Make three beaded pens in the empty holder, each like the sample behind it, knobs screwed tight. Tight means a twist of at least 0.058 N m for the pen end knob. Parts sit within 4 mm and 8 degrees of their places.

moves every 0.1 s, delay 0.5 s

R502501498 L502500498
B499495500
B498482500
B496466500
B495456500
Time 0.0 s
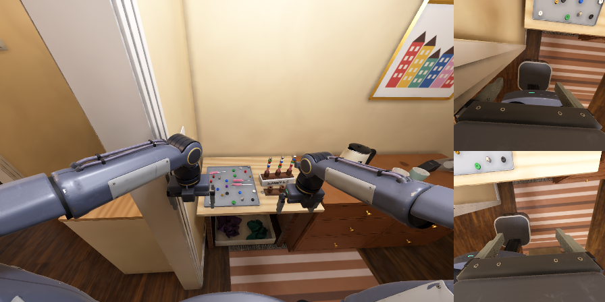C536 R565628330501600501600499504110e585542259 L475614325500600501600500504110e435540263

B494453500
R501501500 B495461500
B497474501
B499487500
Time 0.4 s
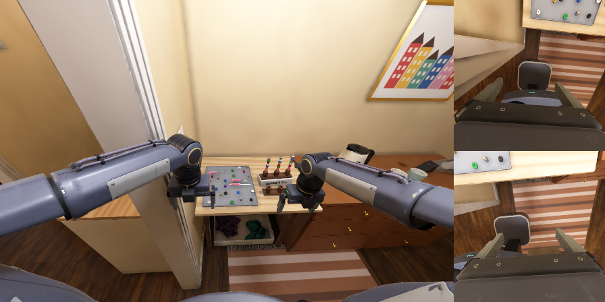C537 R566628330501600501600499504110e587541258 L476614324501600500600499504110e437540263

B504494495
B511489488
B518480481
B524472475
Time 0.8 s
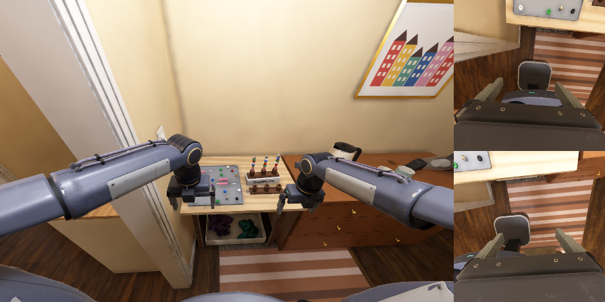C536 R564629330500600501600500504110e584542259 L474614325500600500600500504110e434540263

B530466469
L501501501 B535460463
B538456459
B540449452
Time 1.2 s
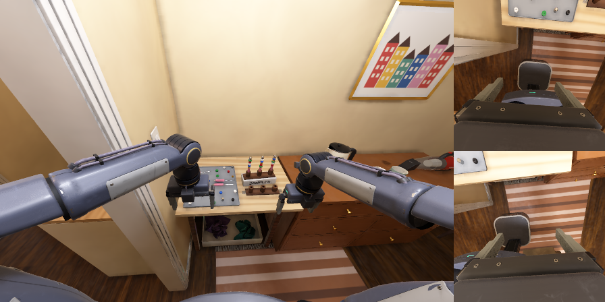C536 R566628330501600501600499504110e587542259 L476614325501600501600499504110e437540264

B541446450
B543446455
B543449457
B539455457
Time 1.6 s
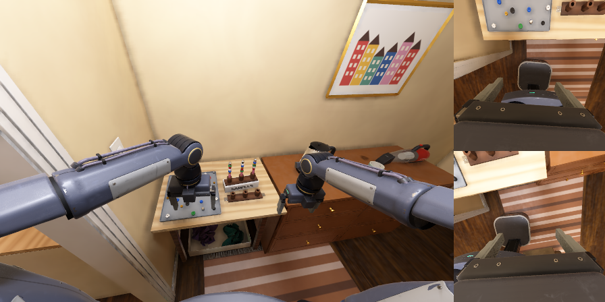C536 R564628332500600502600500504110e583542265 L474613326500600501600500504110e433540269

B536461461
B533464465
B528469469
B522476476
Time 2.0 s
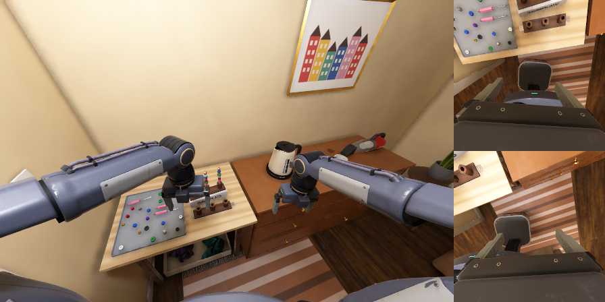C537 R558630329500600500600500504110e577542259 L468614324500600500600500504110e425541260

B516483483
B508491491
hold
hold
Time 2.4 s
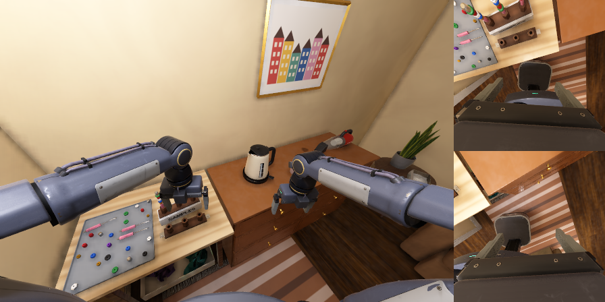C537 R558630329500600500600500504110e577542258 L467615324500600500600500504110e425541259

hold
hold
R500501500 L484502500499503500460
L466504499498507500460
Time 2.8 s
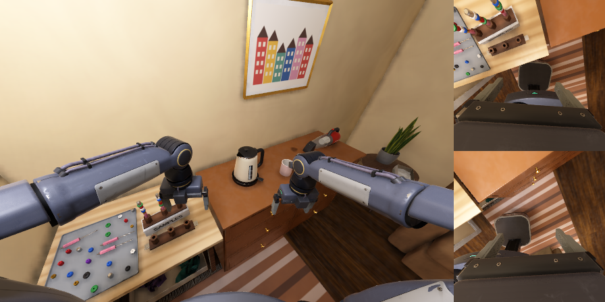C537 R558629329500600500600500504110e577542259 L467614324500600500600500504110e425541260

L455511500497510500460
L453518501496512500500
R500501499 L453524502495513501460
L454527502495514501460
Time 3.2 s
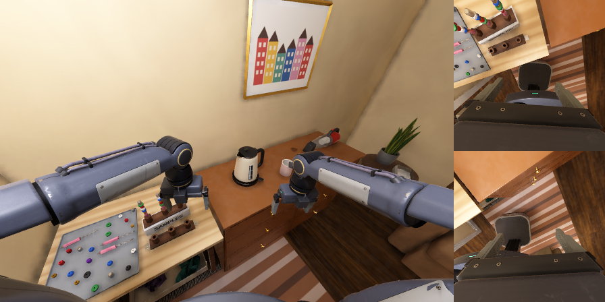C537 R558629330500600500600500504110e577542259 L465615324500600500600500502110e424541259

L454530501495516502460
L454531500495517502462
L454530500495517502500
L455529500495517503500
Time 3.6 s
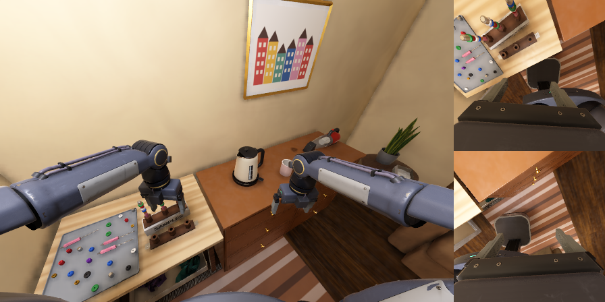C537 R558629330500600500600500504110e577542260 L445622326499600493599500485076e422541258

L455529499496518503500
L456529499496518503500
L454530498496518504500
L454529497496517504500
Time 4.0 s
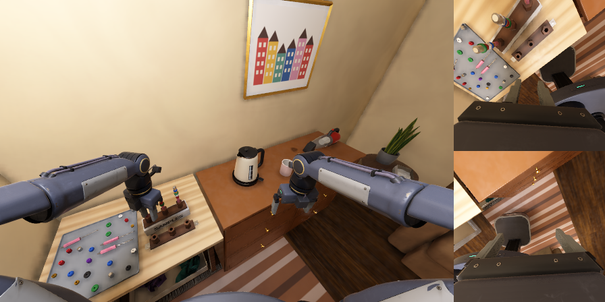C537 R558629330500600501600500504110e577542259 L425635326495599486592499461025e421543265

L454530496497517504500
L455530496498516504500
L457532496499515503500
L459535496499515502500
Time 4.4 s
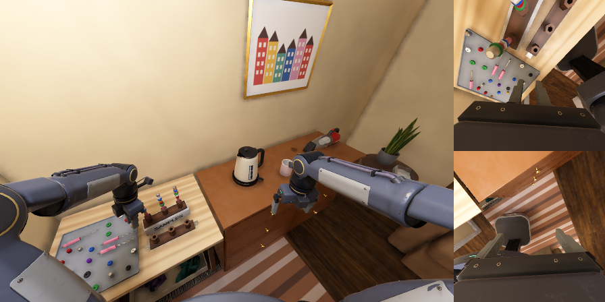C537 R558629329500600501600500504110e578542259 L405647326486597481578499438025e419546274

L465539496500514502500
L472542496500513501500
L483538497501509500500
L492531499501506500500
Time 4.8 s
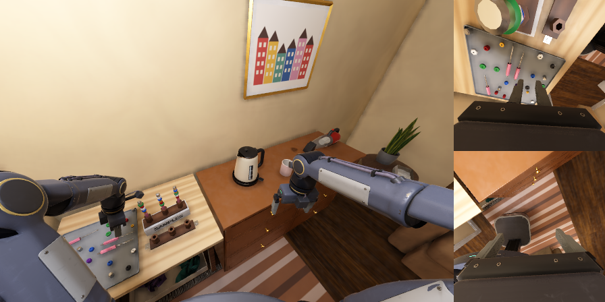C537 R558629329500600501600500504110e578542259 L385661325477595482561500421025e414551282

L498518500
hold
hold
hold
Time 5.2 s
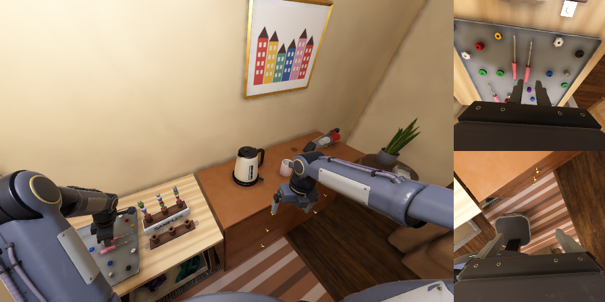C537 R558629329500600501600500504110e578542259 L372678324473595485545499411025e408560291

hold
hold
hold
hold
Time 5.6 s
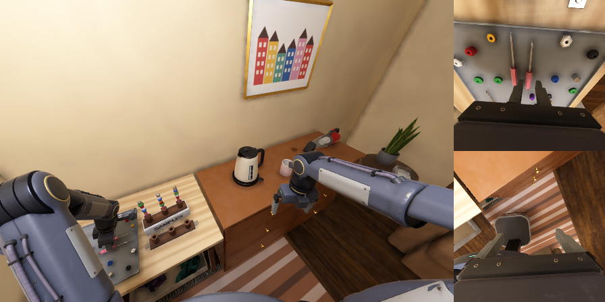C537 R558629329500600500600500504110e578542259 L372682324472595486543500410025e407562293

hold
L501501499
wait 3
L501509499
L502516500
L502518501
L502516501501499501475
L501510500
L501503499500500500500
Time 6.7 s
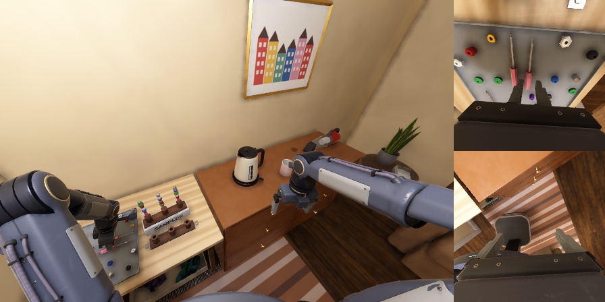C537 R558629329500600501600500504110e578542259 L372684324472595487543500410025e407563294

L500500499
hold
hold
L501498499
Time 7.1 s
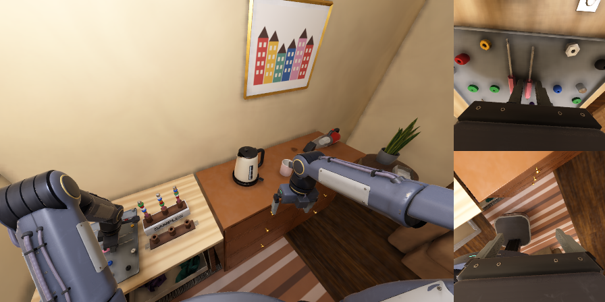C537 R558629329500600500600500504110e578542259 L373690324472595487544501410024e407567299

L501484499
L502469499500497500500
L508462497500486501500
L515462496501475501500
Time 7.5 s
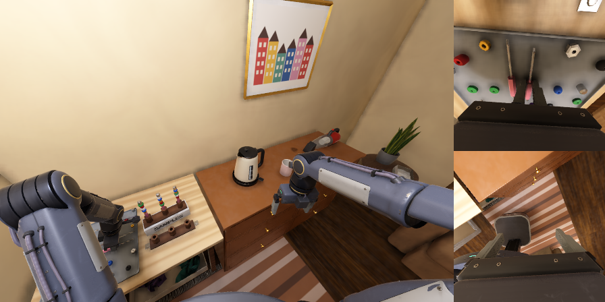C537 R558629329500600500600499504110e578542259 L372690324472595487544500410013e407567299

L520468497502471500500
L523475498504471498500
L525479499507471496500
L525483500510472495500
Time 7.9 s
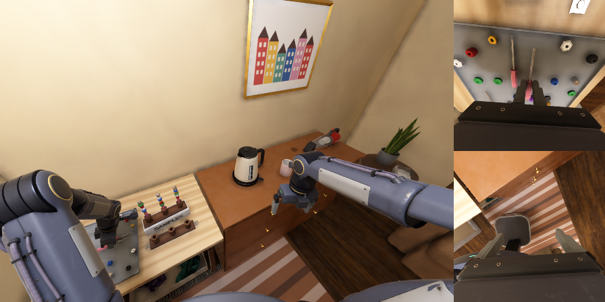C537 R558629329501600500600499504110e578542259 L374679324473595484552501414013e409560292

L524486501511473496500
L523487502512473497500
L522488503514474498500
L522488504514474499500
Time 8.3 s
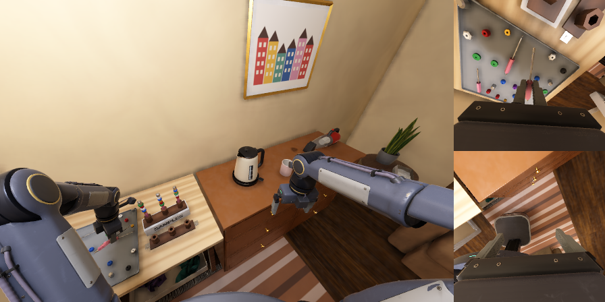C537 R558629329501600500600499504110e578542259 L383666323483597481583504445013e413553285

L521489505514474500500
L520490505515473502500
L519491505515474503500
L518492505514475504500
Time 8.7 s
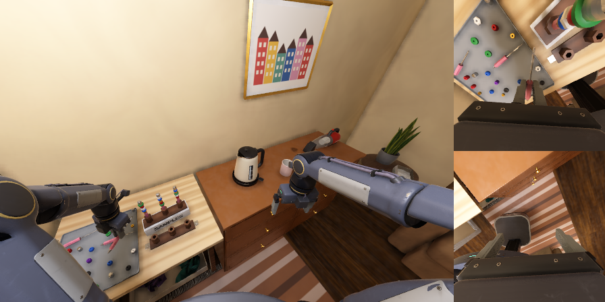C537 R558629329500600500600499504110e578542259 L394660324493600495599506484013e416547274

L517492506513474506500
L516492505513475507500e514494491
L516493505513475508500e521493498
L516493505512475509500e527494505
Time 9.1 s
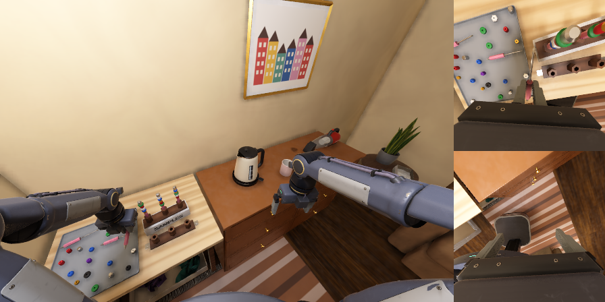C537 R558629330500600500600499504110e578542260 L402655327489598514596507525013e419543264

L516493506512475510500
L517494506512474512500
L517495506510474513500
L517495506509474513500
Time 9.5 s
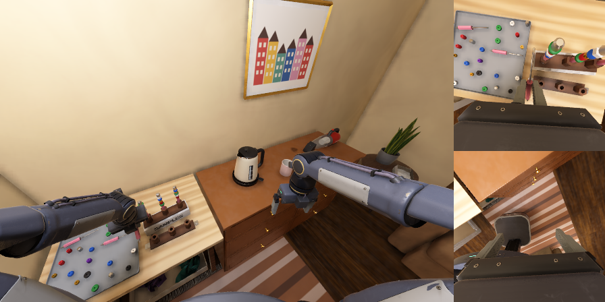C537 R558629330501600500600499504110e578542260 L410651329471592526579507561013e426541261

L517496506508474514500
L518498507507474515500
L519501507505475516500
L520504508503475516500
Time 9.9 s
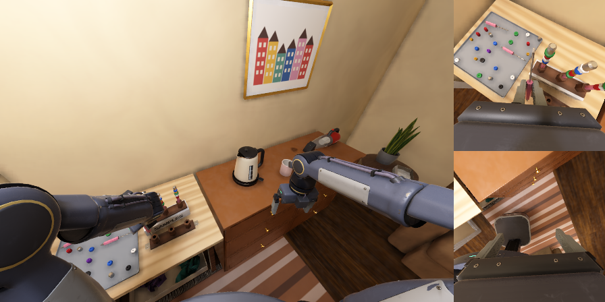C537 R558629330501600500600499504110e577542260 L417648332446580525549506587013e445540271

L518509508501475516500
L516515508500475516500
L513522505498475516500
L509528502496476515500
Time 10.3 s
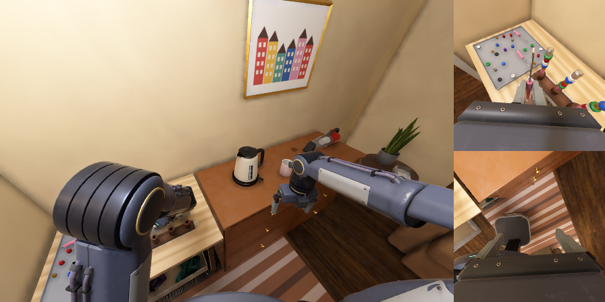C537 R558629330500600501600499504110e577542259 L425647335423563507512503599013e470548284

L505530500496482511500
L502528498498490506500
L500518497499495502500
hold
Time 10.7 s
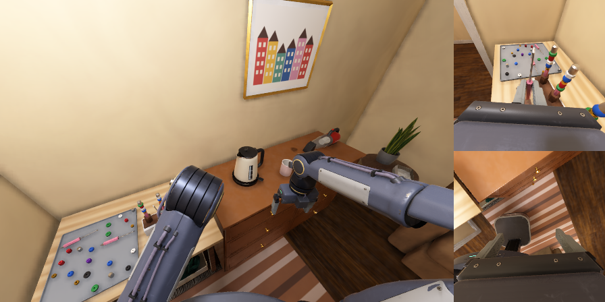C537 R558629329500600501600500504110e577542259 L432652339413542475472501596013e487570302

L498501500500500500500
hold
L499501499
hold
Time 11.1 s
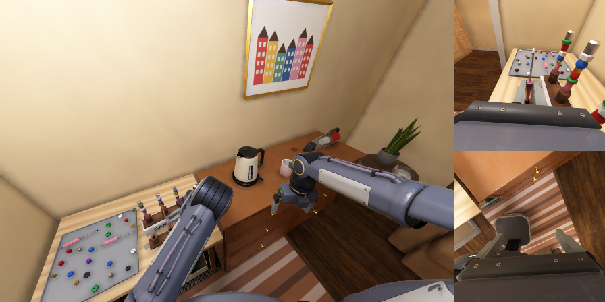C537 R558629329500600501600500504110e577542259 L434663338415531457455501589013e490587313

hold
hold
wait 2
L498500500
hold
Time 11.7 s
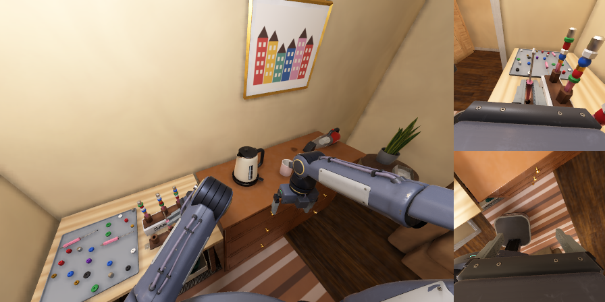C537 R558629329500600500600500504110e577542259 L434663339415531457455501589013e490587313

L499501499
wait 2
L499502499501500500500
L499504499
L500505499501501500500
L500506500
L499506499
L499506499
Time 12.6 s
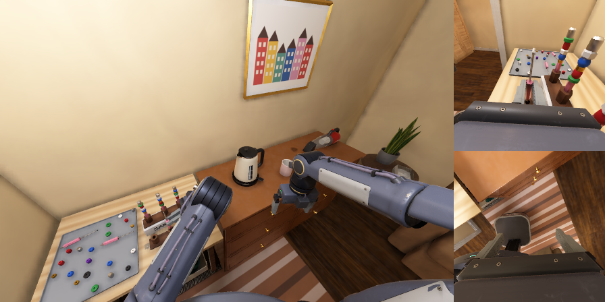C537 R558629329500600500600500504110e577542259 L434663339415531457455500589013e490587313

L499506499
L499506499
L499506499
L500506500
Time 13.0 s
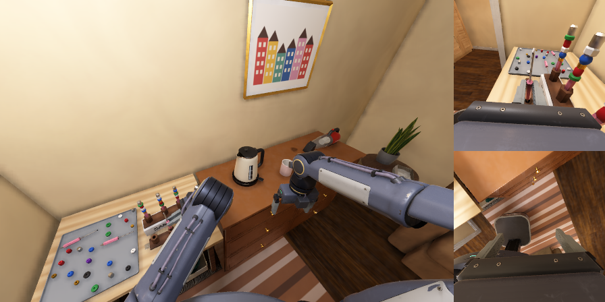C537 R558629329500600500600500504110e577542259 L434665339415531458455499589013e490589314

L500506500
L499506499
L499506499
L499506499
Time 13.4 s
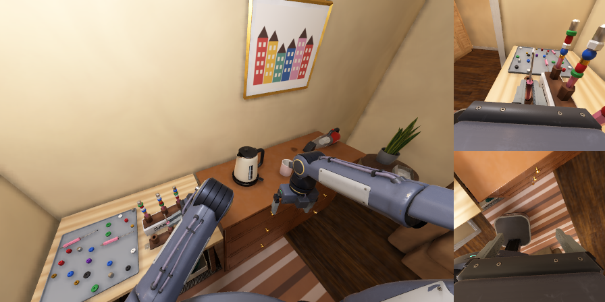C537 R558629329500600500600500504110e577542259 L434668339415531458455500589013e490590314

L500506499
L500506499
L499506499
L499506499
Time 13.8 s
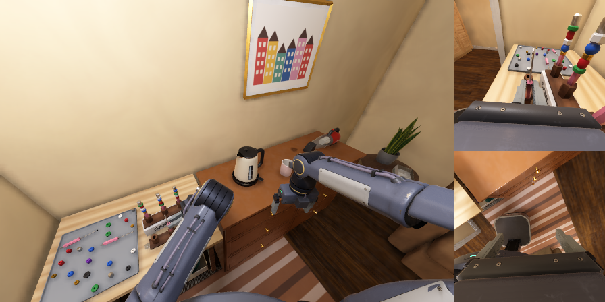C537 R558629329500600500600500504110e577542259 L434670339415531458455499589013e490592315

L500506499
L500506499
L499506499
hold
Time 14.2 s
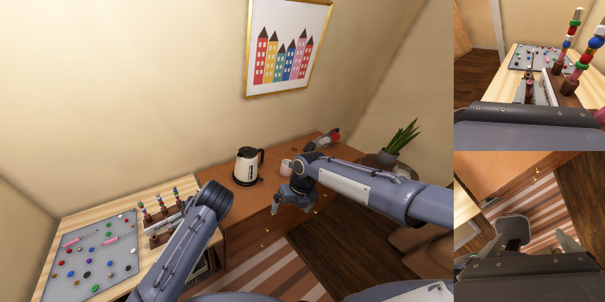C537 R558629329500600500600500504110e577542259 L434672339415531458455499589013e491594316

L499501499
hold
hold
hold
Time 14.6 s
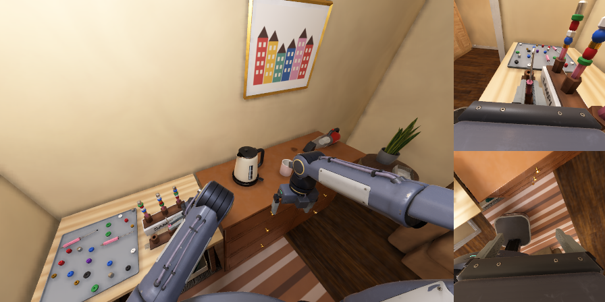C537 R558629329500600500600500504110e577542259 L434674339415531458455499589013e491596316

hold
hold
L499501499500500500513
hold
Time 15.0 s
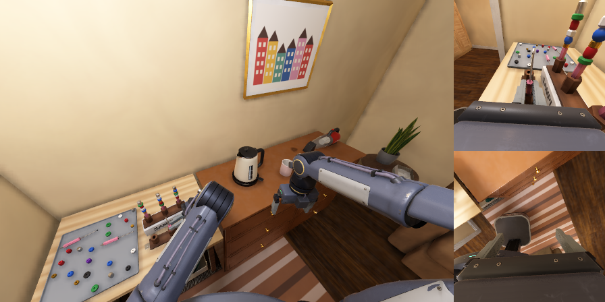C537 R558629329500600500600500504110e577542259 L434674339415531458455499589013e491595316

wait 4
L501501500
L513501506
L525498512
L524483512501500498500
